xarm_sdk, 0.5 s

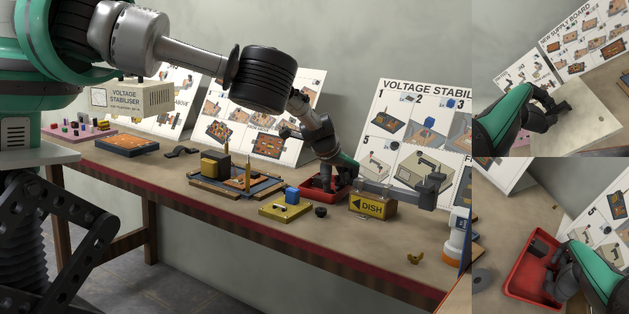R 604 -399 721, 1 -8 -100, 100 -2 1, 7, tips 18 33 106, 18 64 108, 7 44 70, -10 41 63, -22 40 56. L 449 179 985, 0 0 -100, -98 -19 0, 8, tips 15 -36 124, 24 -59 125, 8 -59 126, -9 -34 65, -21 -40 53. Base. Camera -419 -915 1192, 73 60 -32, 64 -77 1
right.set_servo_cartesian([604.1, -399.4, 720.7, 179.6, 4.7, 89.0])
right.set_gripper_position(59)
right.move_thumb(17.9, 32.6, 106.1)
right.move_index(17.6, 64.2, 107.8)
right.move_middle(6.5, 44.3, 69.9)
right.move_ring(-9.9, 41.0, 62.6)
right.move_little(-21.7, 39.6, 55.5)
left.set_servo_cartesian([448.7, 179.3, 984.6, 179.7, 0.0, -78.8])
left.set_gripper_position(70)
left.move_thumb(15.2, -36.2, 124.0)
left.move_index(23.8, -59.0, 125.2)
left.move_middle(7.9, -59.2, 125.6)
left.move_ring(-9.3, -34.4, 65.4)
left.move_little(-21.0, -39.9, 52.6)
base.move(0.0, 0.0, 0.0)

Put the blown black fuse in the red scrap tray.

right.set_servo_cartesian([602.9, -399.1, 747.1, 179.6, 4.7, 89.0])
right.set_gripper_position(48)
right.move_thumb(17.9, 32.7, 106.1)
right.move_index(17.8, 61.6, 107.8)
right.move_middle(6.5, 43.8, 74.9)
right.move_ring(-9.9, 40.1, 65.6)
right.move_little(-20.7, 38.6, 59.5)
left.set_servo_cartesian([448.6, 179.2, 985.8, 179.7, 0.0, -78.8])
left.set_gripper_position(0)
left.move_thumb(19.2, -67.2, 108.5)
left.move_index(21.1, -42.8, 118.3)
left.move_middle(5.7, -44.6, 118.3)
left.move_ring(-9.4, -34.5, 65.5)
left.move_little(-20.7, -39.9, 52.5)
